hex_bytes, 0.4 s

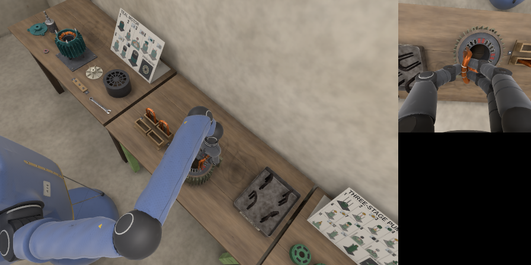R 123 1095 450, 0 100 0, -73 0 69, 9, tips 0 -17 176, 15 15 178, -15 15 178. Base. Camera 1360, 7 88 47, 100 -8 0

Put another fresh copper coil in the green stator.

80281690D7C481584CFFF800800800800800800800800800800800800
